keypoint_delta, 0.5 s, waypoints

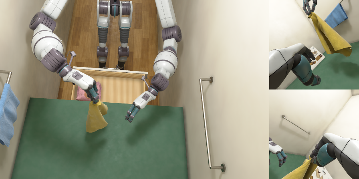R -66 1089 507, 42 83 -37, 70 -55 -46, 0, tips 16 45 154, 30 58 153, 6 66 155. L 139 1374 539, -34 82 -47, 48 58 66, 70, tips 21 -13 153, 30 -103 155, 6 -103 155. Base. Camera 2385, 10 88 46, 99 -11 0

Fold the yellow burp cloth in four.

R502497488501505524505507527t508530489i498486494m501489494 L500500500502504504497498498t500500500i500500500m500500500
